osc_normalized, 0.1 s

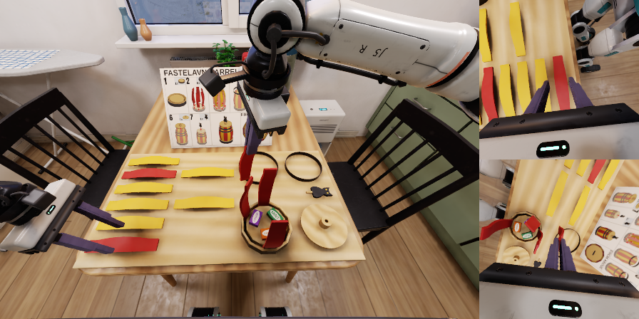R 452 -28 235, 17 6 -98, 94 27 18, 5. L 300 316 74, 1 -37 -93, -100 -2 0, 51. Base. Head 0 49. Camera 148 0 537, 66 0 -75, 0 -100 0

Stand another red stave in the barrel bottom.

[-0.010, -0.051, 0.007, -0.009, 0.041, -0.100, 1.00, -0.005, 0.002, -0.004, 0.008, -0.003, 0.006, 0.21, 0.000, 0.000, 0.000, 0.000, 0.000]
